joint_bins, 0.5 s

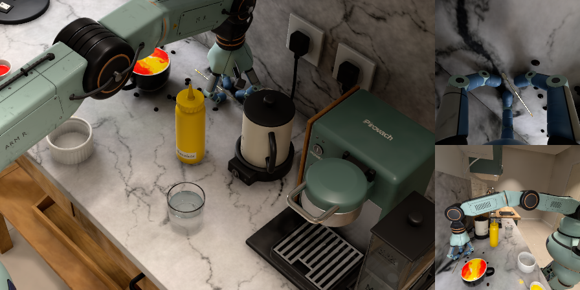R joints -50 74 31 -4 70 -112, 457 553 0, 3 2 -100, -96 29 -2, 25, tips 0 -21 133, 18 10 132, -18 10 133. Torso joints 318. Camera 432 -558 1035, 0 68 -73, 100 2 3

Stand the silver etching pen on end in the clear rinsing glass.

128 128 128 128 128 128 19 128 134 128 123 125 128 134 125 128 128
